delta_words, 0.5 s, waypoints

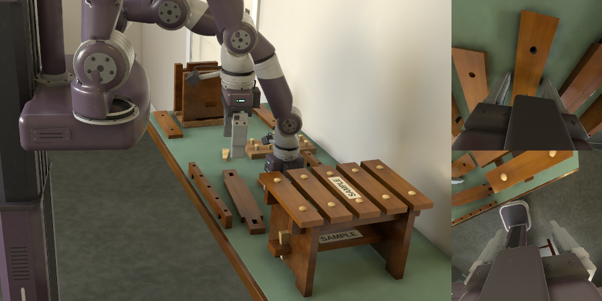R 43 526 1184, 0 100 1, 14 1 -99, 94. L 193 828 1512, -1 100 0, -94 -1 -34, 66. Base. Camera 842, 2 42 91, 100 -5 0

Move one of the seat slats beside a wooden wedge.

R right 1 down 1 near 1 tipaway 0 L cw 1 close 48
